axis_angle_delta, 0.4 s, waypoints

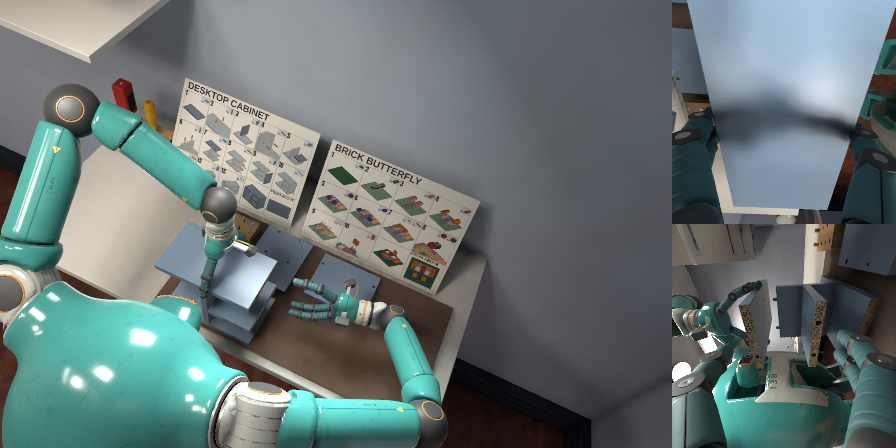R 377 -161 152, -22 98 -1, 0 -1 -100, 114, tips 0 -67 146, 12 65 147, -12 65 147. L 336 16 210, 1 0 -100, -100 0 -1, 126, tips 0 78 143, 12 -75 145, -12 -75 145. Base. Camera -193 -351 1284, 58 14 -80, 41 -90 13

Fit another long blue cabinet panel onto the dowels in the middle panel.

right position: 0.0 0.1 -0.5; rotation: -0.30 -0.77 -0.56 0.3; gripper: 11.5; thumb: 0.0 0.0 0.0; index: 0.0 0.1 0.0; middle: 0.0 0.1 0.0
left position: 0.1 -0.1 -0.6; rotation: -0.71 0.67 -0.24 0.1; gripper: 12.1; thumb: 0.0 -4.1 0.7; index: 0.0 3.5 0.7; middle: 0.0 3.3 0.7
base: -0.1 0.0 0.0
